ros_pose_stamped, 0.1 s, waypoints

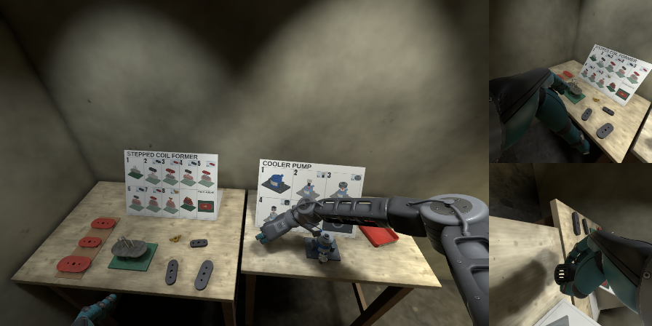R 555 -413 65, 52 -3 -86, 9 100 2, 31, tips 14 21 124, 24 68 125, 5 66 125, -10 42 56. L 460 39 329, 26 -57 -78, -93 -36 -4, 96, tips 15 12 123, 21 -106 124, 4 -106 125, -13 -107 122. Base. Camera 228 -53 800, 62 -48 -62, -61 -79 0
right_pose: {position: {x: 0.5550, y: -0.4131, z: 0.0647}, orientation: {x: 0.045, y: 0.962, z: -0.003, w: 0.269}}
right_gripper: {position: 0.0309}
right_thumb: {thumb_x: 0.0144, thumb_y: 0.0215, thumb_z: 0.1241}
right_index: {index_x: 0.0241, index_y: 0.0683, index_z: 0.1254}
right_middle: {middle_x: 0.0053, middle_y: 0.0664, middle_z: 0.1248}
right_ring: {ring_x: -0.0098, ring_y: 0.0424, ring_z: 0.0561}
left_pose: {position: {x: 0.4601, y: 0.0387, z: 0.3293}, orientation: {x: 0.775, y: -0.538, z: 0.285, w: 0.172}}
left_gripper: {position: 0.0960}
left_thumb: {thumb_x: 0.0150, thumb_y: 0.0120, thumb_z: 0.1231}
left_index: {index_x: 0.0211, index_y: -0.1056, index_z: 0.1242}
left_middle: {middle_x: 0.0040, middle_y: -0.1062, middle_z: 0.1253}
left_ring: {ring_x: -0.0126, ring_y: -0.1069, ring_z: 0.1215}
base: {forward: 0.0000, left: 0.0000, turn_left: 0.000}

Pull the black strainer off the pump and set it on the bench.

right_pose: {position: {x: 0.5551, y: -0.4137, z: 0.0283}, orientation: {x: 0.046, y: 0.962, z: -0.004, w: 0.270}}
right_gripper: {position: 0.0169}
right_thumb: {thumb_x: 0.0181, thumb_y: 0.0549, thumb_z: 0.1125}
right_index: {index_x: 0.0218, index_y: 0.0492, index_z: 0.1192}
right_middle: {middle_x: 0.0053, middle_y: 0.0515, middle_z: 0.1186}
right_ring: {ring_x: -0.0098, ring_y: 0.0420, ring_z: 0.0569}
left_pose: {position: {x: 0.4602, y: 0.0385, z: 0.3297}, orientation: {x: 0.774, y: -0.538, z: 0.285, w: 0.172}}
base: {forward: -0.0001, left: -0.0001, turn_left: 0.000}
